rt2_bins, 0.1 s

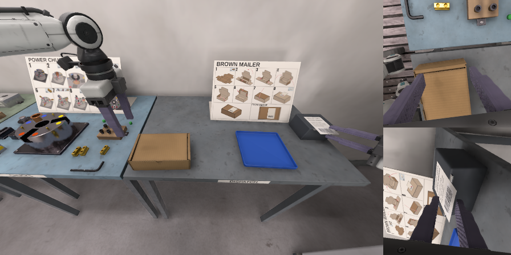R 466 -616 85, 91 24 -35, -37 4 -93, 30. L 505 193 162, -1 0 -100, 100 -7 -1, 80. Base. Head -5 43. Camera 152 -8 457, 73 -7 -68, -9 -100 0

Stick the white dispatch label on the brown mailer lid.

0 128 128 128 128 128 128 196 128 128 128 128 128 128 95 128 128 128 128 128
